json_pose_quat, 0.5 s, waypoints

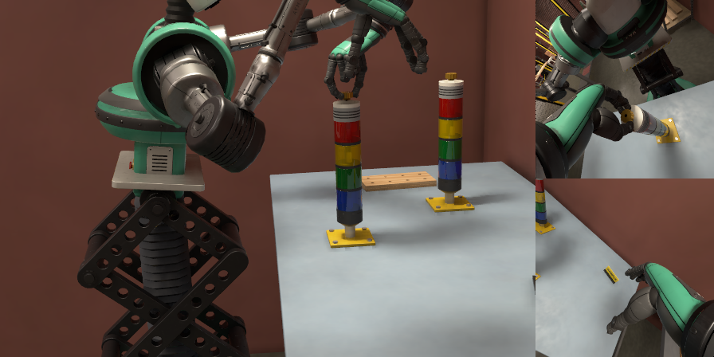R 379 -399 426, 0 0 -100, 100 0 0, 96, tips 15 -12 123, 21 106 124, 4 106 125, -13 107 122, -28 104 102. L 395 -79 337, -1 -1 -100, 99 16 -1, 21, tips 15 -30 124, 24 -66 125, 7 -66 125, -10 -43 56, -22 -42 51. Base. Camera 33 -1574 580, 11 96 -27, 99 -13 -6
{"right": {"position": [0.379, -0.399, 0.426], "rotation": [0.002, -0.706, -0.708, -0.002], "gripper": 0.096, "thumb": [0.015, -0.012, 0.123], "index": [0.021, 0.106, 0.124], "middle": [0.004, 0.106, 0.125], "ring": [-0.013, 0.107, 0.122], "little": [-0.028, 0.104, 0.102]}, "left": {"position": [0.395, -0.079, 0.337], "rotation": [0.000, -0.648, -0.762, 0.005], "gripper": 0.021, "thumb": [0.015, -0.030, 0.124], "index": [0.024, -0.066, 0.125], "middle": [0.007, -0.066, 0.125], "ring": [-0.010, -0.043, 0.056], "little": [-0.022, -0.042, 0.051]}, "base": [0.000, 0.000, 0.000]}

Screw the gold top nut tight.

{"right": {"position": [0.379, -0.400, 0.426]}, "left": {"position": [0.395, -0.080, 0.338], "rotation": [-0.001, -0.605, -0.796, 0.002], "gripper": 0.032, "thumb": [0.015, -0.024, 0.124], "index": [0.025, -0.070, 0.125], "middle": [0.007, -0.070, 0.125], "ring": [-0.010, -0.041, 0.059], "little": [-0.022, -0.041, 0.053]}}
